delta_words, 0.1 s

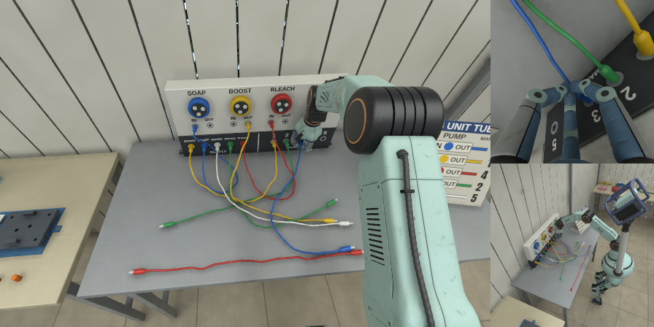R 224 611 632, -2 98 21, -27 -20 94, 0, tips 0 -9 148, 10 -1 146, -5 -1 146. Base. Head -6 49. Camera 676, 0 75 66, 100 0 0

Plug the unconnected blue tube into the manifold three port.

R away 4 tipaway 1 open 30t500526483i471490477m529487476 B500500500
